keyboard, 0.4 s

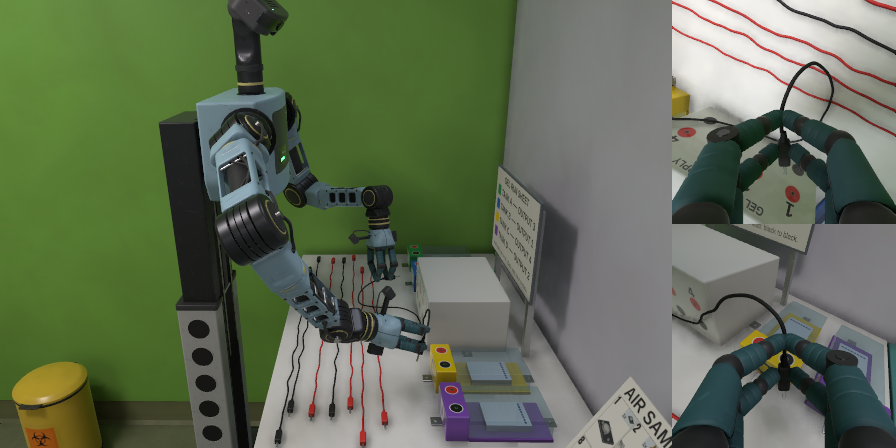R 169 624 980, 84 41 36, 46 -20 -86, 0, tips 19 -4 131, 19 5 131, -19 11 131, -19 -11 130. L 115 636 1314, 5 96 -26, -34 27 90, 0, tips 19 3 130, 19 -6 130, -19 -11 130, -19 11 130. Base. Camera 763, -1 34 94, 100 2 0

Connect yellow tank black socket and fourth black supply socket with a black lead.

R> d13 r6 w6 i6 e12 l8 L> a1 f10 s79 e12 l2
